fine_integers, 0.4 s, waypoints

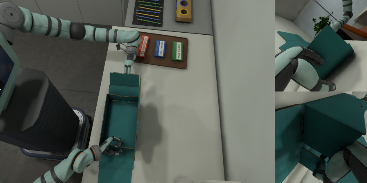R 576 -167 51, 90 -11 -42, 9 99 -6, 0, tips 15 31 90, 16 43 91, 5 38 53. L 550 188 56, 1 -61 -79, -2 79 -61, 48, tips 13 -9 105, 18 -69 105, 3 -70 106. Base. Camera 623 -301 941, -1 42 -91, 99 10 3
57632,-16745,5063,566,20038,-1181,0,1463,3132,9010,1602,4315,9104,532,3759,5280,54975,18811,5596,-294,29650,-10176,4788,1278,-909,10469,1781,-6940,10519,331,-6975,10561,0,0,0

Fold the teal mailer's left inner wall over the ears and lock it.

57772,-16852,4701,601,20042,-1208,14,1660,4347,8390,1905,3033,8207,532,3767,5280,55149,15169,6290,-262,28688,-12563,4771,1303,-923,10484,1775,-6977,10588,332,-6970,10461,2,0,0
